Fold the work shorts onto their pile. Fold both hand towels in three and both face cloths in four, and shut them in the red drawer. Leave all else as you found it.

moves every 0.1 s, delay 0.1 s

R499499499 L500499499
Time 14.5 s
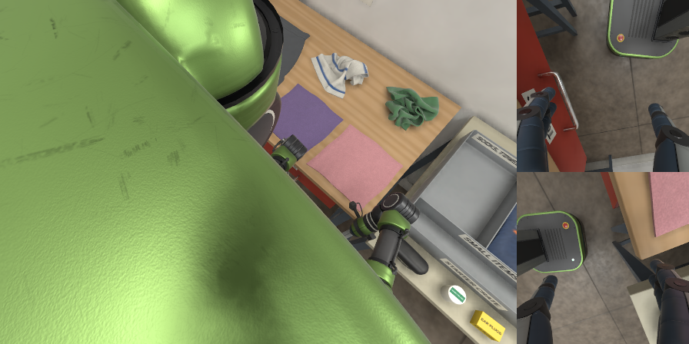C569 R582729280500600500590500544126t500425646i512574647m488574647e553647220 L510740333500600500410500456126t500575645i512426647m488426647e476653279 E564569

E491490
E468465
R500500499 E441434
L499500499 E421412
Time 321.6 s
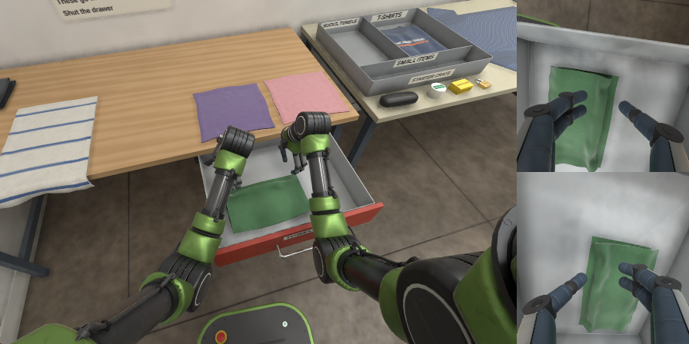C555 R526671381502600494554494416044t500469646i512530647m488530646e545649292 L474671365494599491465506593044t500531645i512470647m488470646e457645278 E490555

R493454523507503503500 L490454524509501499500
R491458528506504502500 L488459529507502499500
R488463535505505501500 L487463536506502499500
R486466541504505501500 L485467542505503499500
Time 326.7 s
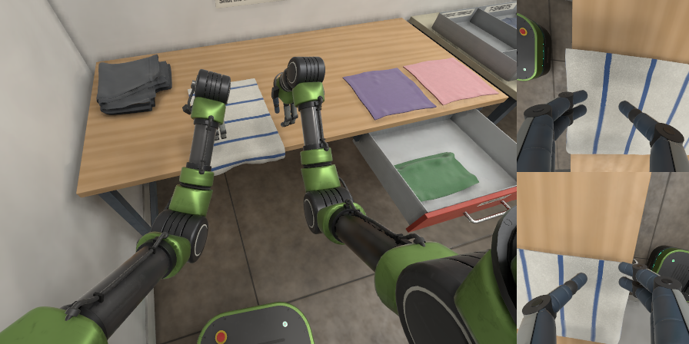C555 R518645408498600508545509411044t500469646i512530647m488530646e540634314 L464645393497600508469492595044t500531645i512470647m488470646e456631297 E490555

B500528500
B500522500
B500516501
B500509500
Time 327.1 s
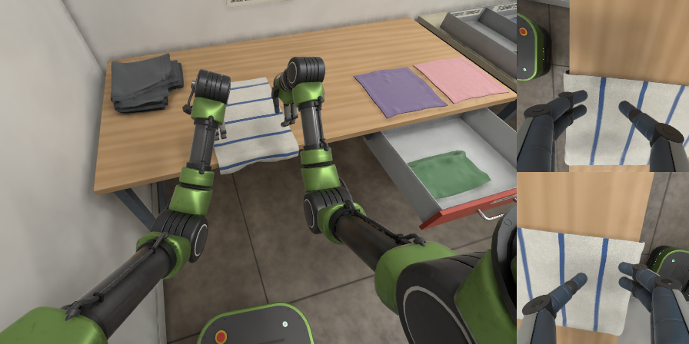C555 R518645408498600508545509411044t500469646i512530647m488530646e540634314 L464645393497600508469492595044t500531645i512470647m488470646e456631297 E490555

hold
hold
hold
hold
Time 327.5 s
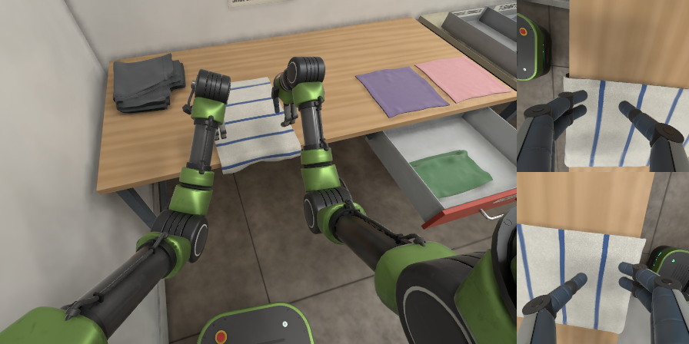C555 R517645408497600508545509411044t500469646i512530647m488530646e539634314 L464645393497600508469492595044t500531645i512470647m488470646e455631297 E490555

hold
R500506502499500499500 L500506502499500499500
R501514505498501499500 L501513506498501499500
R503519508497501499500 L502519509497501499500
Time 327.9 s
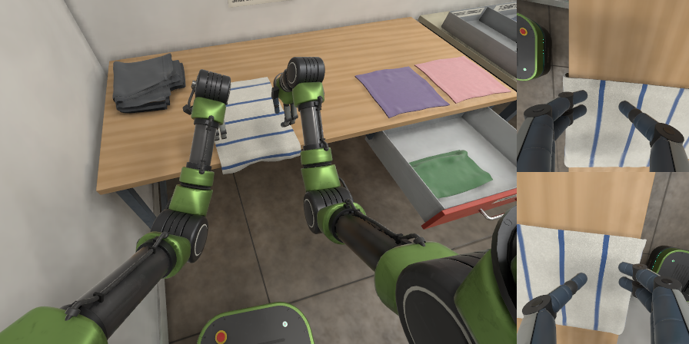C555 R518647409498600508545508411044t500469646i512530647m488530646e540633314 L464647394498600507470493595044t500531645i512470647m488470646e455631297 E490555

R503521509496501499500 L502521510497501499500
R503521510497501499500 L502521510497501499500
R502521509497501499500 L502521509497501499500
R503521509497502499500 L502521509497501499500
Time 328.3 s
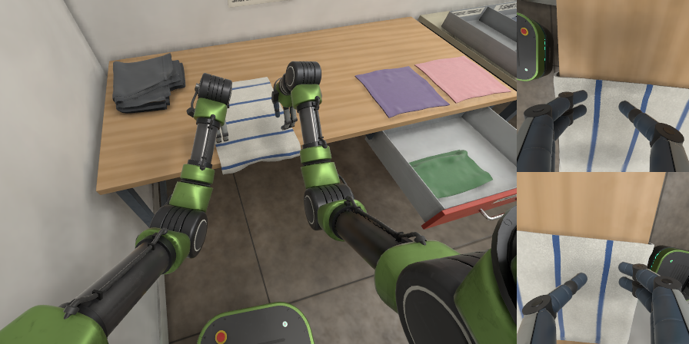C555 R519654412499600503544503410044t500469646i512530647m488530646e540632315 L465655397499600503471497596044t500531645i512470647m488470646e455629299 E490555

R503520508497502499500 L502520509497501498500
R502514506 L501514506
hold
R500501500500500500500
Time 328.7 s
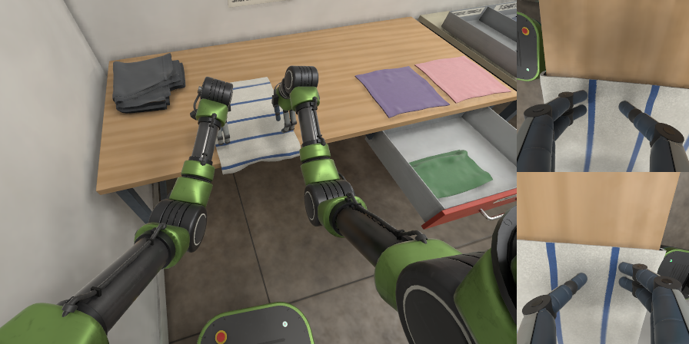C555 R520660414500600500543500410044t500469646i512530647m488530646e540631317 L466660400500600500471501596044t500531645i512470647m488470646e455627301 E490555

hold
hold
L500499499
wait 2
L500498499
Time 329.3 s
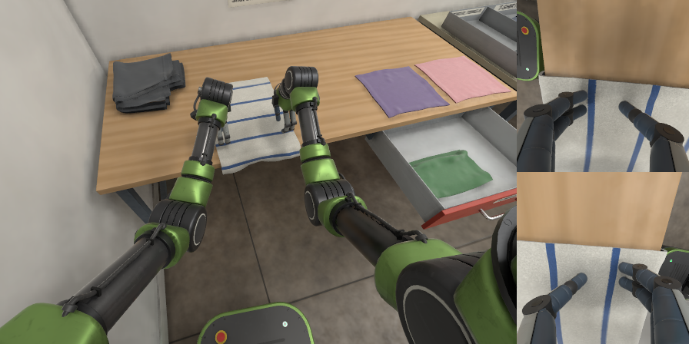C555 R520660415500600500543500410044t500469646i512530647m488530646e540631317 L466660400501600500471500596044t500531645i512470647m488470646e455627301 E490555

hold
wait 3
R500502499 L500502499
R500504500 L500504499500501501500
R500506500 L501506498
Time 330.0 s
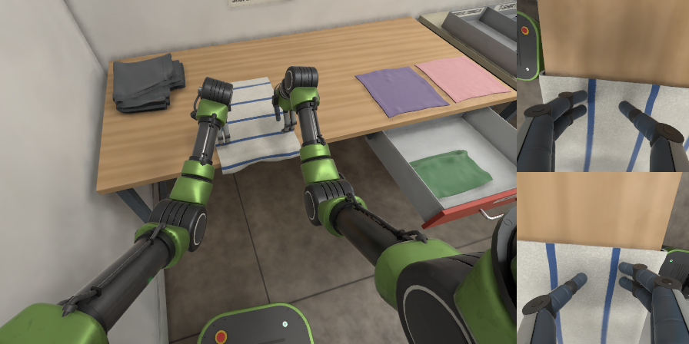C555 R520660415500600500543500410044t500469646i512530647m488530646e540631317 L466660400500600500471500596044t500531645i512470647m488470646e455627301 E490555

R500506500 L501506498
R500506499 L500506499
R500505498 L500505499
R500504499 L499505499
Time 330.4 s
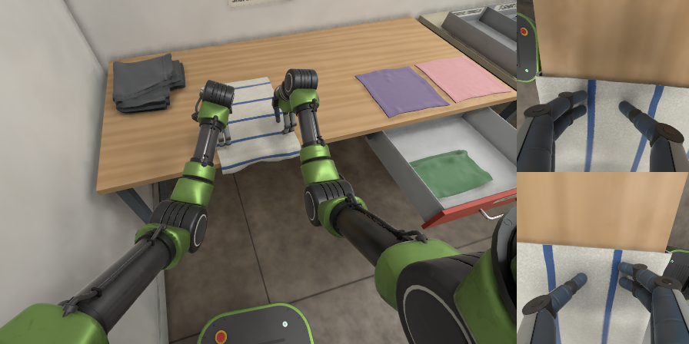C555 R520663415500600500543500410044t500469646i512530647m488530646e540631317 L466663400500600500472500596044t500531645i512470647m488470646e455627300 E490555

R500504499 L499505499
R500505499 L499505499
R500505499 L499505499
R500499499 L500499499
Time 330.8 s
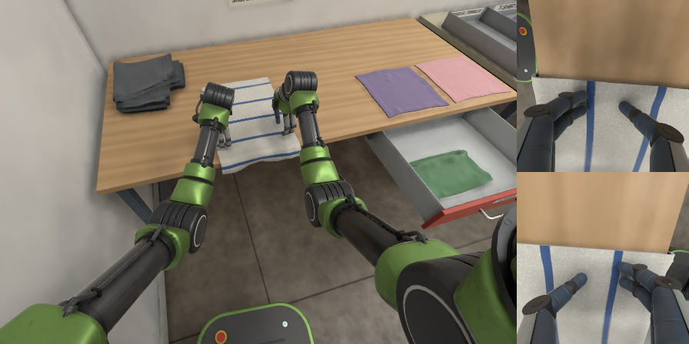C555 R520664415500600500543500410044t500469646i512530647m488530646e540631317 L466664400500600500472500596044t500531645i512470646m488470646e455627301 E490555

hold
hold
Lt500499500
Ri500499500
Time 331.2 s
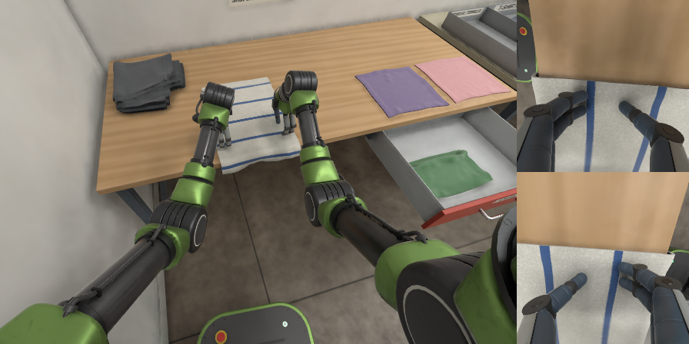C555 R520663415500600500543500410044t500469646i512530647m488530646e540631317 L466663400500600500472500596044t500531645i512470646m488470646e455627301 E490555

hold
Rm500501501 L499500499
Lm500500501
R499501499 L499501499
R499502499
L500502498
R500502499m500501500
L500503499
R500503499t500503500i500497500m500498500 Lt500497500i500502500m500503500
Rt500507499i500495499m500495499 Lt500494499i500504500m500506499
Rt500514496i500489497m500489497 Lt500487496i500510498m500511497
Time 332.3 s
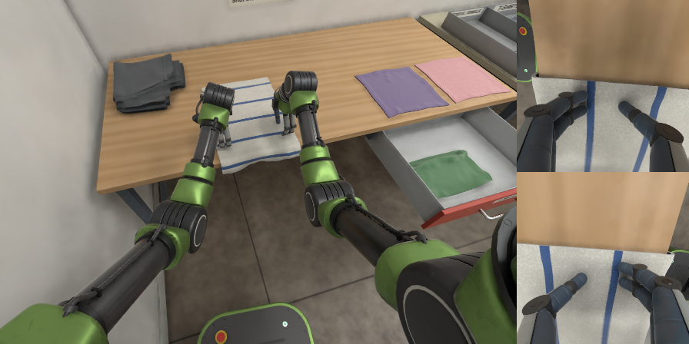C555 R520664415500600500543500410042t500470646i512529647m488529647e540631317 L466664400500600500472500596042t500530645i512471646m488471647e455627301 E490555

Rt500518494i500485496m500485496 Lt500483495i500514497m500515497
Rm500487497 Lt500486496i500512497m500512497
Rt500507498i500493499m500493499 L499501499t500493499m500508499
R499501499t500500502i500498501m500498501 L499501499t500499501i500502500m500503500
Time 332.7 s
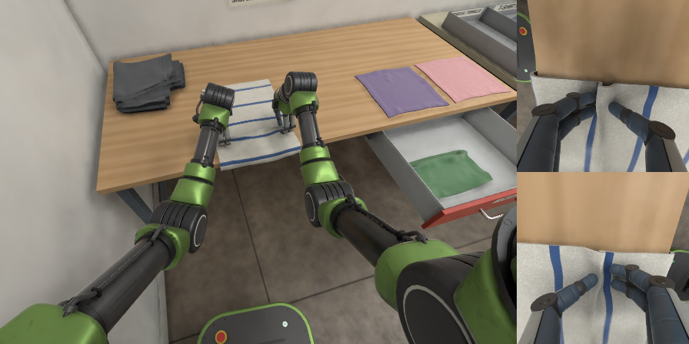C555 R520664415500600500543500410011t500487640i512516643m488515643e540631316 L466664400500600500472500596012t500513641i512484644m488485644e455627300 E490555

Rt500497503i500501502m500501502 L499502499t500502503i500500502m500500502
R499502499t500496503i500502502 Lt500504503i500498502m500499502
Rm500502502 Lm500498502
Rt500496502i500502502 Lm500499501
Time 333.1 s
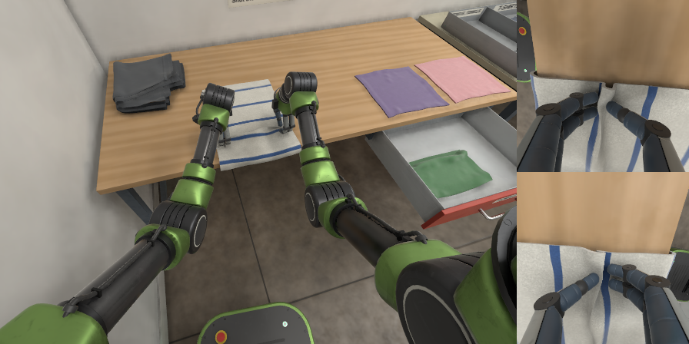C555 R520664415500600500543500410012t500486643i512515644m488515644e540631317 L466664401500600500472500596011t500514643i512485645m488486645e455627301 E490555

Li500498501m500498501
Lt500503501
R500504498t500496501i500503501m500503501 Lt500504502i500497502m500497502
Rt500494502i500505502m500505502 Lt500506502i500495502m500494502
Rt500493502i500507502m500507502 Lt500508502i500494502m500493502
R500503499m500507502 Li500494501m500492501
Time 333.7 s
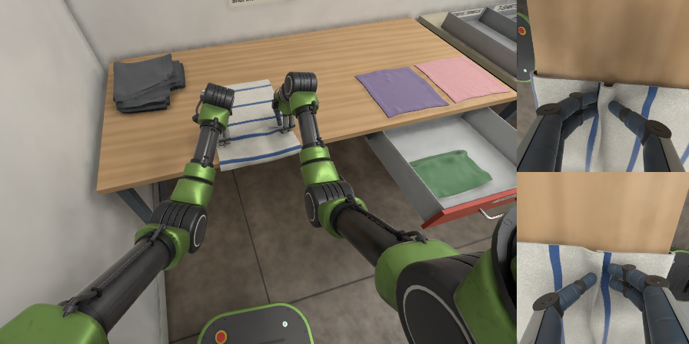C555 R520664416500600501543501410017t500482644i512516645m488516645e540631317 L466664401500600500472500596017t500518645i512483646m488484646e455627301 E490555

Rt500494502i500508502m500507502 L500504498500500500500t500507501i500493501m500492501
Rt500494502m500508502 Lt500506501m500493501
Rt500494501i500507501 L500503498t500506501i500494501m500494501
Rt500498501i500503501m500504501 Lt500501501i500499501m500499501
